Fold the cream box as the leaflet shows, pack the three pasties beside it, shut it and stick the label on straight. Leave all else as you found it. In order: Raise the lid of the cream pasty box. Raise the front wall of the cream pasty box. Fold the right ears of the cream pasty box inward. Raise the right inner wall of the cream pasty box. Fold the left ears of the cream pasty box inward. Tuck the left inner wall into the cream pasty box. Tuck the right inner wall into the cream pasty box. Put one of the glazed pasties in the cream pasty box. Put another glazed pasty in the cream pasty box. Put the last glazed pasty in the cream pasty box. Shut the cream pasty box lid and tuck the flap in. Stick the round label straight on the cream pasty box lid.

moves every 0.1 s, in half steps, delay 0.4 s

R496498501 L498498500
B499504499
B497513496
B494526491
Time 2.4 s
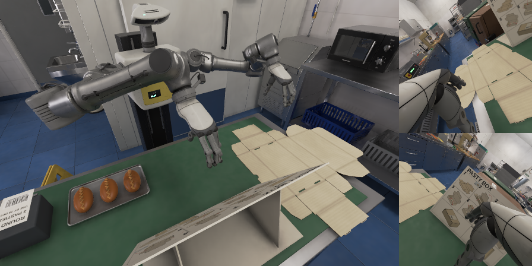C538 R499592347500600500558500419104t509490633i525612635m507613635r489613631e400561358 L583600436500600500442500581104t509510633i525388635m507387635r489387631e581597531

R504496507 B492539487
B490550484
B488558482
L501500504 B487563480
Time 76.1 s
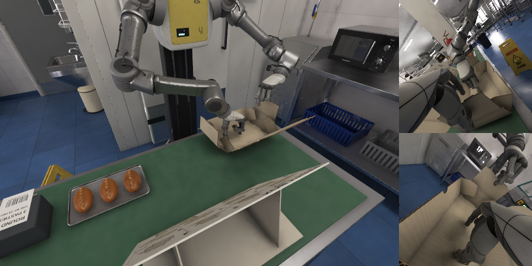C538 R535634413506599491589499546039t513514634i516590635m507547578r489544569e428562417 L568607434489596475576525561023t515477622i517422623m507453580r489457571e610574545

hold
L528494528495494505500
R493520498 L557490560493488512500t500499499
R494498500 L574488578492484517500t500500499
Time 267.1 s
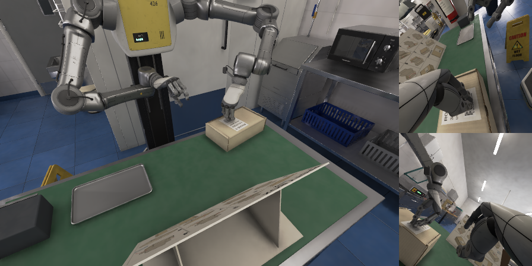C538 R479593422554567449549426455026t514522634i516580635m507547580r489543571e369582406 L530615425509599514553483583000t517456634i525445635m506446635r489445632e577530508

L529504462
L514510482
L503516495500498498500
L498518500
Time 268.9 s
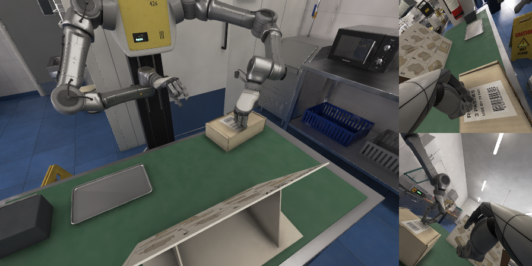C538 R479593422554567449549426455026t514522634i516580635m507547580r489543571e369582406 L541614411509598515553482583003t517460634i526440636m506441635r489440632e575533501

L550468597486488510500m500499500
L550468597486488510500i500501500
L548468597485490508500
L548468597484490508500t500499500
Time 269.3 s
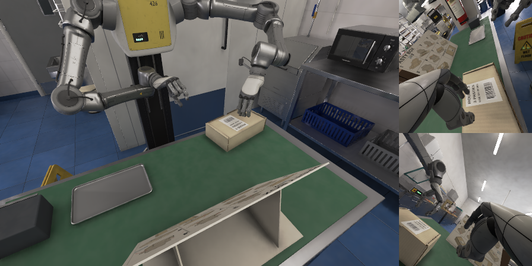C538 R479593422554567449549426455026t514522634i516580635m507547580r489543571e369582406 L547604423506599508550490586043t514479634i525419636m506421636r489420631e580526518

L548470597484490508500
L550470599485490508500
L547470595485490508500
L533480566489492507500e474456558
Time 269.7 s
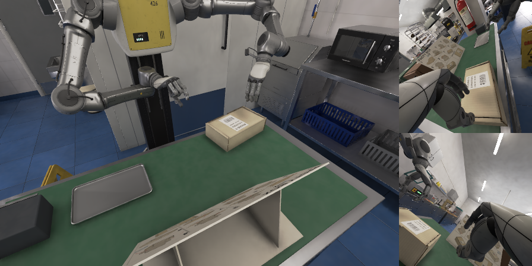C538 R479593422554567449549426455026t514522634i516580635m507547580r489543571e369582406 L558597442500600497543502590044t514480634i525420636m506420636r489419631e580519545

L514494530
L503500503
hold
hold
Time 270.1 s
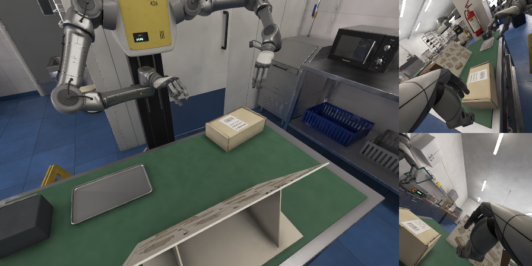C538 R479593422554567449549426455026t514522634i516580635m507547580r489543571e369582406 L567591461495599486537515592043t514479634i525420636m506420636r489419631e573509567

hold
L496496507
L494496508
hold
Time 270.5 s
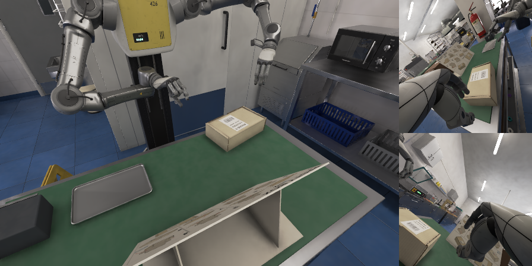C538 R479593422554567449549426455026t514522634i516580635m507547580r489543571e369582406 L570590464494598484535517592043t514479634i525420636m506420636r489419631e572506570

hold
hold
hold
hold
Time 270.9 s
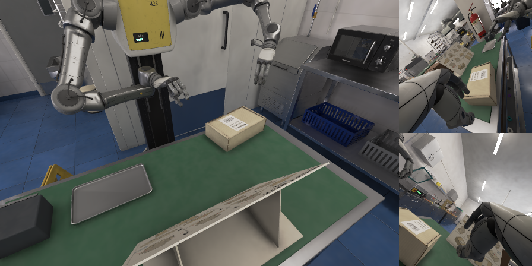C538 R479593422554567449549426455026t514522634i516580635m507547580r489543571e369582406 L569590465494598484535517592043t514479634i525420636m506420636r489419631e572505570

hold
hold
hold
hold
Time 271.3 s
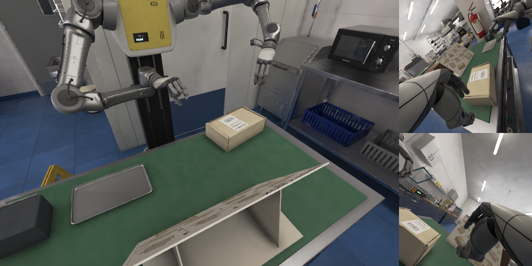C538 R479593422554567449549426455026t514522634i516580635m507547580r489543571e369582406 L569590465494599484535517592043t514479634i525420636m506420636r489419631e572505571

hold
hold
hold
hold
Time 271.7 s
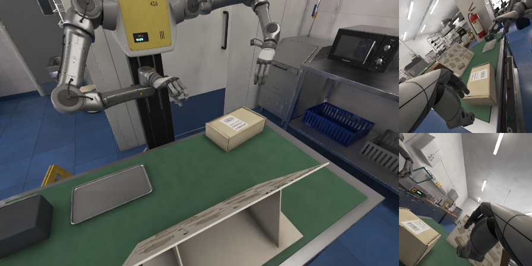C538 R479593422554567449549426455026t514522634i516580635m507547580r489543571e369582406 L569590465494599484535517592043t514479634i525420636m506420636r489419631e572505571

done
